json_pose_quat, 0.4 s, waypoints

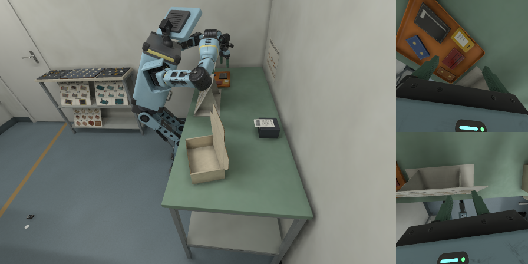R 400 -202 318, 0 0 -100, 0 -100 0, 45. L 546 253 181, 0 0 -100, 33 -94 0, 103. Base. Camera 305 -1390 802, -3 77 -64, 100 -4 -8
{"right": {"position": [0.400, -0.202, 0.318], "rotation": [0.001, -1.000, 0.002, 0.001], "gripper": 0.045}, "left": {"position": [0.546, 0.253, 0.181], "rotation": [0.001, 0.986, 0.170, -0.002], "gripper": 0.103}, "base": [0.000, 0.000, 0.000]}

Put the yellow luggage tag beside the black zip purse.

{"left": {"position": [0.567, 0.257, 0.091], "rotation": [0.002, 0.998, -0.058, 0.000]}}
